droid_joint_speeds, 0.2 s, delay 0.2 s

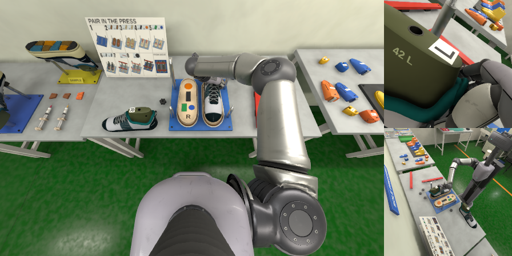R joints 102 12 53 73 -101 -89 158, 595 -114 922, 30 -5 -95, -5 -100 4, 60, tips 12 0 104, 17 73 105, 3 73 105, -11 74 102. Torso joints 793. Base. Head 0 66. Camera 112 -2 1443, 41 0 -91, 0 -100 0

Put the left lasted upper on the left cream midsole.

[0.00, -0.01, 0.00, -0.01, 0.00, 0.00, -0.01, 0.43, 0.000, 0.000, 0.000, 0.000, 0.000, 0.000, 0.000, 0.000, 0.000, 0.000, 0.000, 0.000, 0.000, 0.000, 0.000, 0.00, 0.00, 0.00]
